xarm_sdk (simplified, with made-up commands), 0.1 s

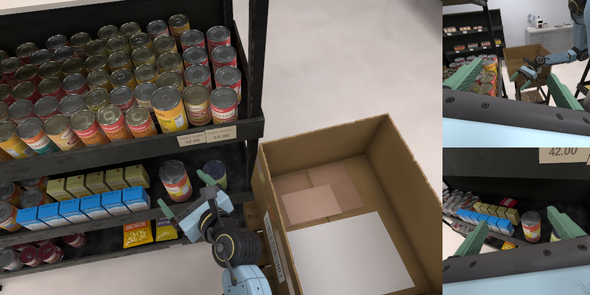R 351 -205 1032, 81 46 -35, 50 -87 1, 100. L 373 106 1318, -13 -99 -7, -94 15 -31, 110. Camera 48 -287 1675, 52 -3 -85, -17 -98 -6
right.set_servo_cartesian([350.7, -204.7, 1032.1, 178.3, -69.4, 31.4])
right.set_gripper_position(776)
left.set_servo_cartesian([372.7, 106.0, 1318.3, -102.6, -71.5, -175.7])
left.set_gripper_position(850)

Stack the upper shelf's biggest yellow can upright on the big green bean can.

right.set_servo_cartesian([357.9, -205.0, 1084.6, 179.4, -76.6, 28.9])
left.set_servo_cartesian([373.1, 105.9, 1318.2, -102.8, -71.5, -175.5])
